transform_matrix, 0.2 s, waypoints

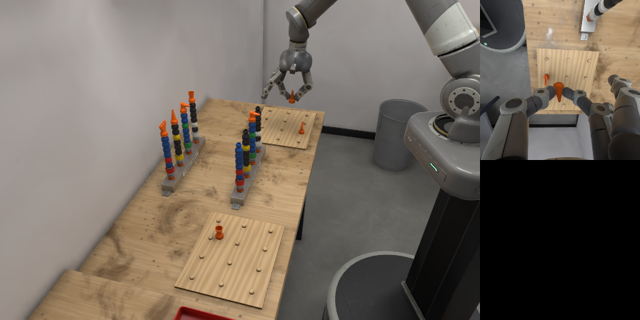R 381 -481 181, 4 -3 -100, 92 -39 5, 10, tips 0 -20 175, 30 96 176, 0 14 177, -30 99 175. Base. Camera 708 776 840, -8 -80 -60, -99 12 -2
matrix: 0.394 0.918 0.042 0.381 0.919 -0.393 -0.026 -0.481 -0.008 0.049 -0.999 0.181; gripper: 0.010; thumb: 0.000 -0.020 0.175; index: 0.030 0.096 0.176; middle: 0.000 0.014 0.177; ring: -0.030 0.099 0.175
base: 0.000 0.000 0.000

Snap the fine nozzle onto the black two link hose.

matrix: 0.394 0.918 0.038 0.409 0.919 -0.393 -0.020 -0.446 -0.003 0.043 -0.999 0.206; gripper: 0.000; thumb: 0.000 -0.014 0.173; index: 0.030 0.095 0.177; middle: 0.000 0.006 0.174; ring: -0.030 0.097 0.176
